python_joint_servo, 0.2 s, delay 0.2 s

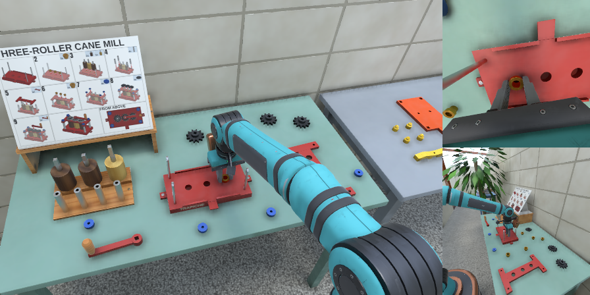R joints 17 0 112 0 67 3, 609 -174 40, 0 -1 -100, 34 94 0, 28. Camera 127 289 869, 51 -47 -72, -65 -76 4
arm.servo_j([0.305, 0.004, 1.959, -0.005, 1.174, 0.044])
arm.gripper.move(0.028)

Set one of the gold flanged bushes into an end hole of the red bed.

arm.servo_j([0.307, 0.008, 1.966, 0.002, 1.165, 0.039])
arm.gripper.move(0.000)
